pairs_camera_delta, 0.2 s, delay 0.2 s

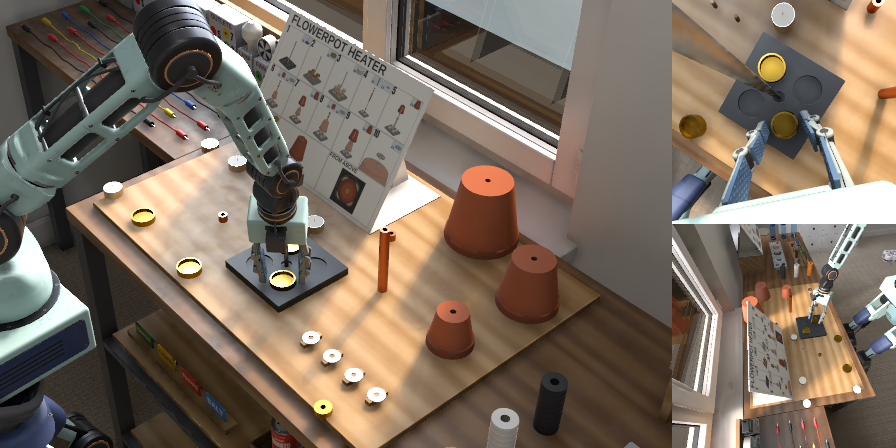R -94 84 1765, 0 60 80, 100 4 -4, 57. Base. Camera 1217, 0 -78 -62

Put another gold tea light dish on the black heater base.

position x=-18 y=-19 z=-12 rotation rx=+0.1 ry=-0.9 rz=-0.8 grip=+1
